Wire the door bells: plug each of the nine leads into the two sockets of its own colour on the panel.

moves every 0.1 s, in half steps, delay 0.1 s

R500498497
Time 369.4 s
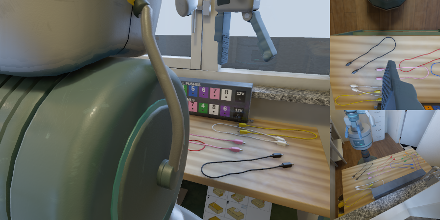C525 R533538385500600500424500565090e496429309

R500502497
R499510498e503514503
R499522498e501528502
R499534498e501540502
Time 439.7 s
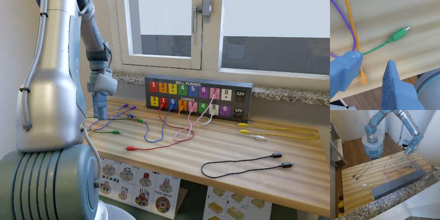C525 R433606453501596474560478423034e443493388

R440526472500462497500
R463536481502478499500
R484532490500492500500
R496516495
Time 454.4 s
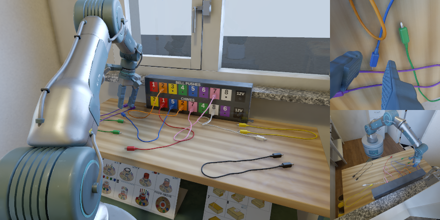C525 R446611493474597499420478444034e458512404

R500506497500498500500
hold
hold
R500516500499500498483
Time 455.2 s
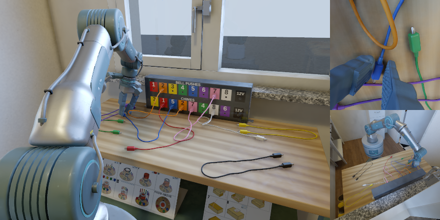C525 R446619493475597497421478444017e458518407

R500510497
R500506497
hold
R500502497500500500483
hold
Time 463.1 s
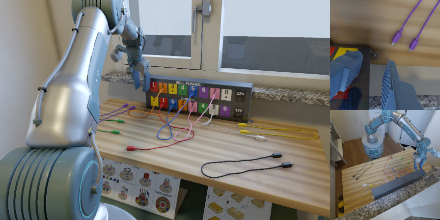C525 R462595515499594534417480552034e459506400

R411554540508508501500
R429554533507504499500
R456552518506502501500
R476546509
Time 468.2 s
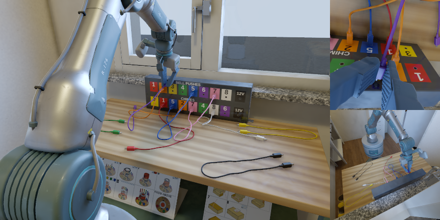C525 R500586496500593537414481548010e474493386

R615496441497494497500
R612496441497494497500
R612498441497494497500
R612498441499494496500
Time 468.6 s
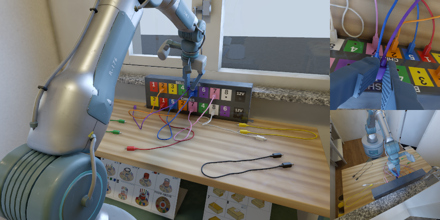C525 R524586484500593536412483544010e484492380

R613506443500494497500
R608518445500496497500
R581552459499496498500
R549584475497496497500
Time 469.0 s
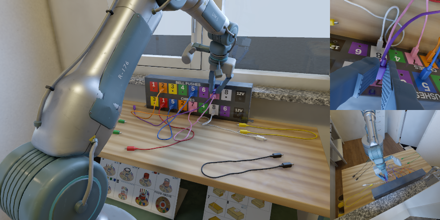C525 R548588472500593536410484540010e495494376

R520596489
R503586497500498497500
R500566500
R499550498
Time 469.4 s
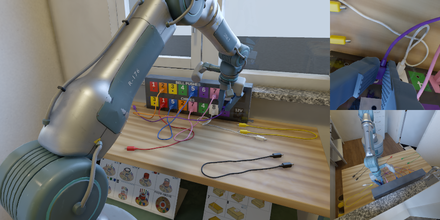C525 R555604469500594535409486538010e502501379

R499524498
hold
hold
hold
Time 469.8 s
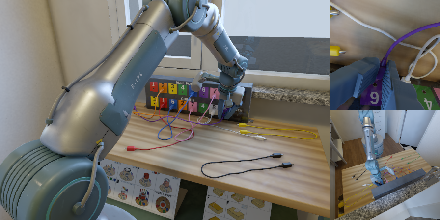C525 R555613469500594535408486537010e503504381

hold
hold
R497498500
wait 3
R501496502502498499500
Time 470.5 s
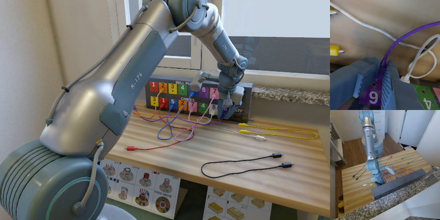C525 R554614469500594535408486537010e503504381

R504496505502496499500
R504496507
R505498509
R505498509
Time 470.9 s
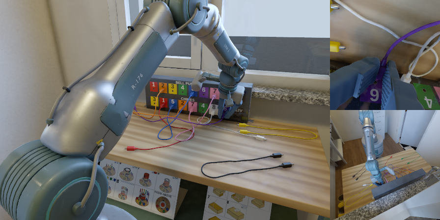C525 R555613470500594535408486536010e504505382

R504498507
R503496510
R505496512
R504496515
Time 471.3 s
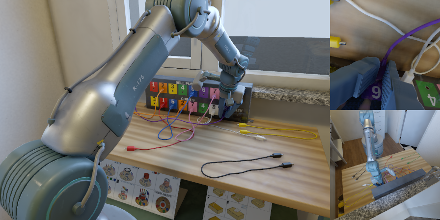C525 R556614473500594535408486536010e504507383

R506496516
R507496518
R506496513
R506496513
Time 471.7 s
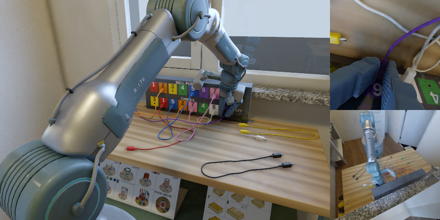C525 R557613474499594534408486536010e505509384

hold
hold
R501496504
R497496497
hold
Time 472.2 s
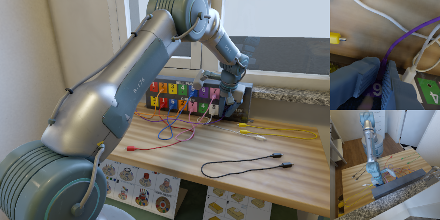C525 R557613474499594534408486536010e505509384

R497496497
R497496497
hold
R497496497500500500511
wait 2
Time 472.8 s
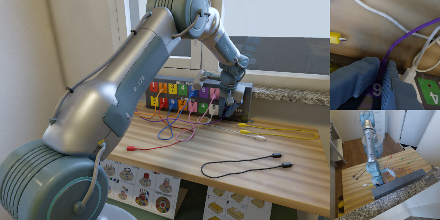C525 R557614474500594535408486536010e504508384

hold
R499494496
R498478488
R495458481500504500500
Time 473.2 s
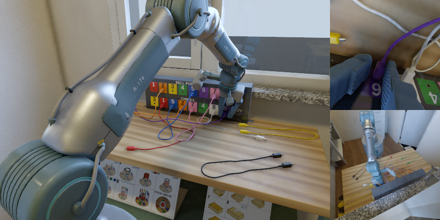C525 R556613474500594535408486536021e504507384

R495432481500522503500
R497420484497540505513
R503416487495552507500
R508422488495560507500
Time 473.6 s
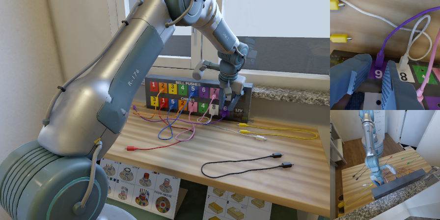C525 R556601470503594534414485550021e500500379

R521440475497562505500
R533462462498562507500
R540490454499562508500
R541508453501564507500
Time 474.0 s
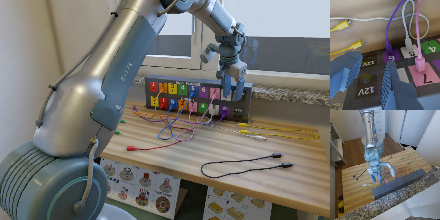C525 R560589466513595528445483582034e497494375

R540522454501564507500
R540528454501562507500
R540532454502562506500
R539534453502562506500
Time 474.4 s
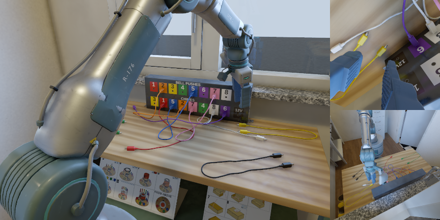C525 R569593456519596521489481597034e500495374

R539536450504562505500
R542540450504560505500
R540544454504554505500
R537550457504546502500
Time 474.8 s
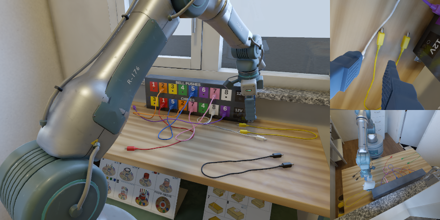C525 R577601446523596514533478592034e504497373

R524552470503530500500
R512546483500516500500
R503526495500506500500
hold
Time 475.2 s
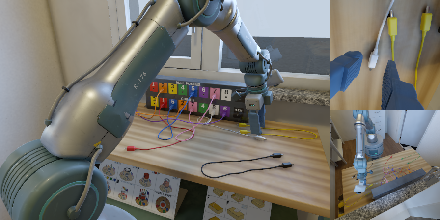C525 R583612440524597511555477581034e509502374

hold
hold
hold
R497514497500498500483
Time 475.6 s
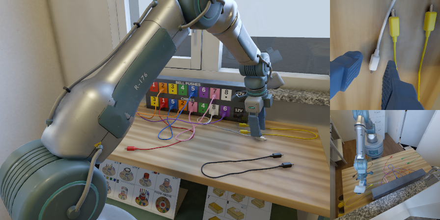C525 R583613439524596511555477580034e509502374

R496528493501498502500
R496530493
R497522497
R497516500
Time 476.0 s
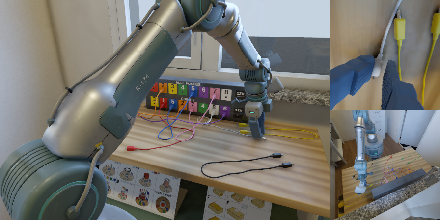C525 R583618439523597511555477581017e510504374

R499512498
R499506498
hold
R499498498500500500483
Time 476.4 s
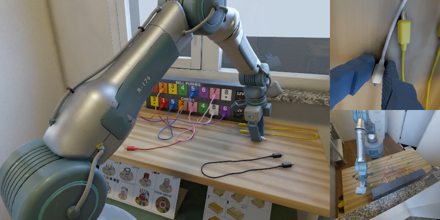C525 R583621439523597511555477581017e511505375

hold
hold
hold
R499496498
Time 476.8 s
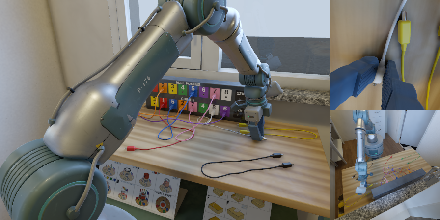C525 R583621439523597511555477581011e511505375

R499486498
R499472498
R497460500
R497456500
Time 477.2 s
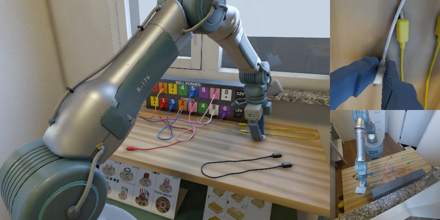C525 R583619439523597511555477581011e511504374

R497470500
hold
hold
hold
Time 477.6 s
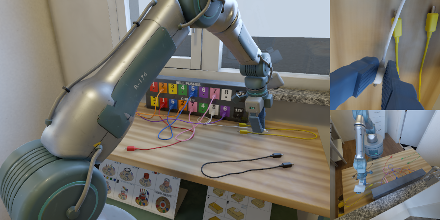C525 R583613439523597511555478581011e509501373

R499496498
R497478500500496500500
R496448501500488500500
R484430508500472500500
R465434521498452501500
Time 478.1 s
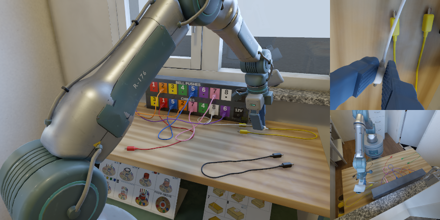C525 R583610439523597512553478582011e508499372

R454444533497440503500
R454452535496434501500
R454460533497432500500
R456464528498432501500
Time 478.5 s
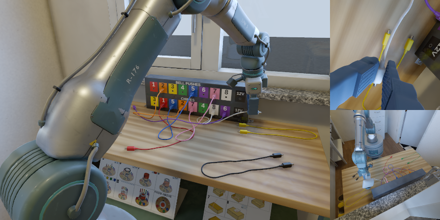C525 R575597445516597518515480597011e503495370

R456466528497432500500
R456468528497432500500
R455472530497432500500
R453474531497432500500
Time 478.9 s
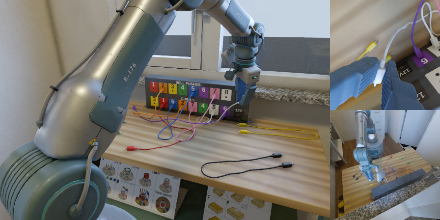C525 R566590452507598521466482592011e501494371

R450484534499432498500
R447494536499434498500
R457512536499438498500
R473534533499446498500
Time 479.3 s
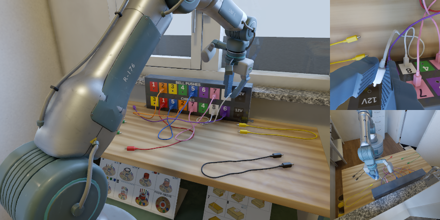C525 R556587459497598520426484565011e499495374

R491542530499460498500
R504534530502478499500
R508520525502492499500
hold
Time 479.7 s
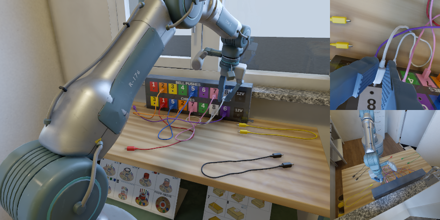C525 R553594465493598518410486541011e502503381

hold
hold
R500498497
hold
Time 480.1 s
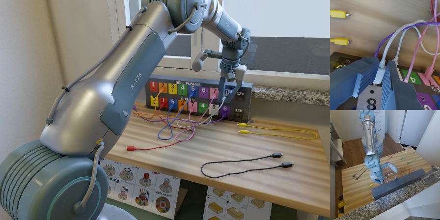C525 R553596468493598518409486539011e502505383

hold
R500498497
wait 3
R501498504500498500500
R505498512
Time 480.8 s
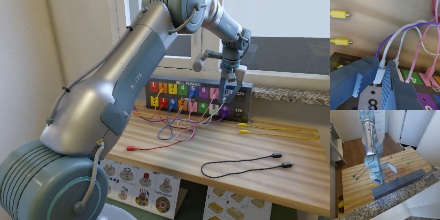C525 R554596468493598518409486539011e503505383

R506500513500498500500
R505498509
R504496507
R504496507
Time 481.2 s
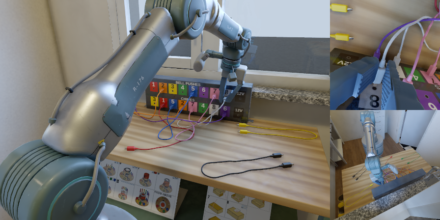C525 R555596470492598518409486538011e504508385

R503498510
R505496512
R507496515
R510496518
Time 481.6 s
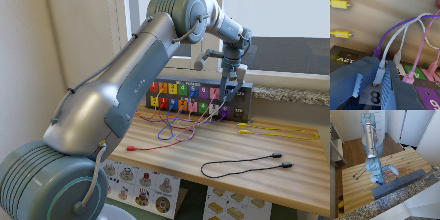C525 R555596472492598517409486538011e505511386

R510496515
R509496514
hold
hold
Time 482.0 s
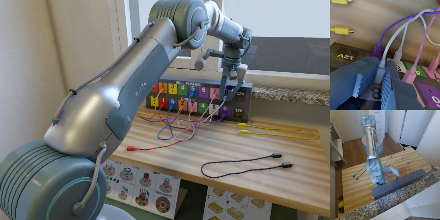C525 R556596474492598517409486538011e506514388

hold
R504496502
R502496496
R501496494
hold
